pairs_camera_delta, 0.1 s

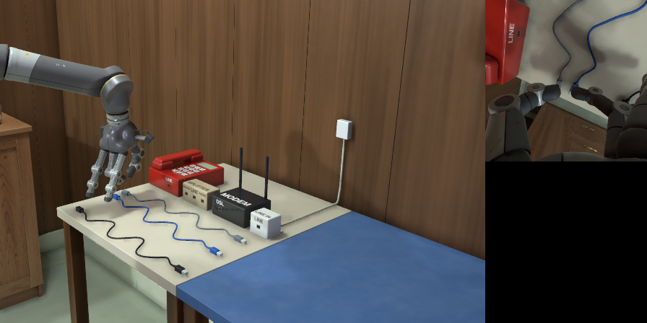R -330 48 1618, 3 89 46, -43 42 -80, 15, tips 0 -21 157, 30 123 158, 0 18 159, -30 123 158. Base. Camera 1409, 3 -95 -31

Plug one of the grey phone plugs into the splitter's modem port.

position x=+3 y=+10 z=+14 rotation rx=-7.8 ry=-1.3 rz=+3.3 grip=+1 thumb thumb_x=+0 thumb_y=+0 thumb_z=+1 index index_x=+0 index_y=+1 index_z=-2 middle middle_x=+0 middle_y=+1 middle_z=+1 ring ring_x=+0 ring_y=+1 ring_z=-2 | base forward=+0 left=+0 turn_left=+0.0
